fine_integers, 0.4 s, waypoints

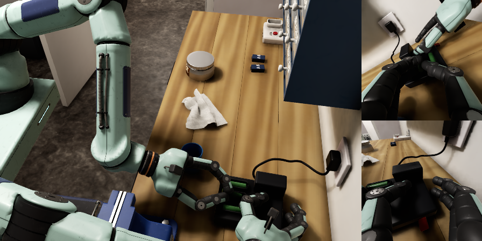R 881 -108 41, 33 85 -40, 91 -40 -9, 50, tips 0 -37 177, 15 35 178, -15 35 178. L 749 -96 60, 92 -2 -38, -19 -90 -40, 0, tips 0 11 176, 15 -7 176, -15 -17 178. Camera 727 -585 805, -11 69 -72, 99 15 -1
88107,-10771,4124,-18681,-11447,-11354,4986,0,-3705,17668,1517,3515,17823,-1517,3547,17775,74862,-9603,6025,-23625,5738,-15908,35,0,1087,17567,1517,-664,17608,-1517,-1734,17814

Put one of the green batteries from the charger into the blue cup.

88237,-10825,3002,-18822,-11721,-11397,4835,0,-3524,17686,1517,3535,17819,-1517,3522,17825,75052,-9574,6346,-23645,5747,-15890,0,0,917,17483,1517,-721,17723,-1517,-1116,17592
